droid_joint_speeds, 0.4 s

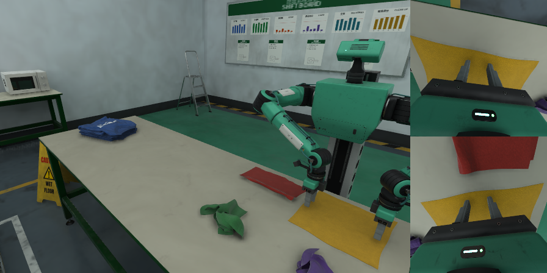R joints 94 6 -116 83 98 -66 -13, 580 49 826, -1 -1 -100, -100 4 1, 41. L joints 100 47 -123 98 93 -63 -44, 590 300 827, -1 0 -100, 100 -4 -1, 40. Torso joints 607. Base. Camera 1498 296 1459, -67 -64 -37, -69 72 0

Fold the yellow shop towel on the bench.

[-0.03, -0.03, -0.06, -0.04, 0.00, 0.06, 0.00, 0.62, -0.06, -0.01, -0.01, -0.05, -0.02, 0.05, -0.04, 0.63, 0.001, 0.000, 0.000, 0.000]
